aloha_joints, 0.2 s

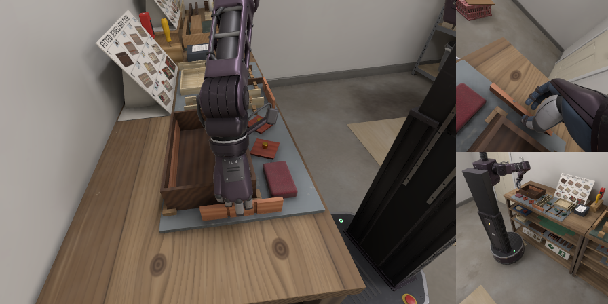R joints 82 23 -120 79 96 -38 -20, 494 -48 939, -9 -30 -95, 27 91 -31, 19, tips 13 24 104, 20 55 105, 5 55 105, -8 33 56, -18 33 50. Torso joints 831. Base. Camera 595 214 1319, -22 -70 -68, -93 36 -7
[1.428, 0.395, -2.096, 1.382, 1.673, -0.663, -0.344, 0.23, 0.013, 0.024, 0.104, 0.020, 0.055, 0.105, 0.005, 0.055, 0.105, -0.008, 0.033, 0.056, -0.018, 0.033, 0.050, 0.831, 0.000, 0.000, 0.000]

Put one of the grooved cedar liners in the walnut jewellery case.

[1.389, 0.381, -2.090, 1.337, 1.673, -0.651, -0.372, 0.24, 0.013, 0.024, 0.104, 0.020, 0.055, 0.105, 0.005, 0.055, 0.105, -0.008, 0.034, 0.055, -0.018, 0.033, 0.050, 0.831, 0.000, 0.000, 0.000]
